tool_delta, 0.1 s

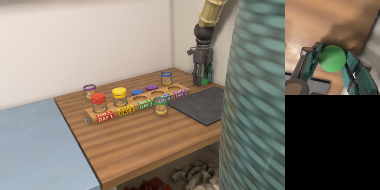R 258 423 1113, -1 100 0, 87 0 49, 52. Base. Camera 447, -3 40 92, 100 8 0

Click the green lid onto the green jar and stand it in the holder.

R500500500500501500490 B500500500
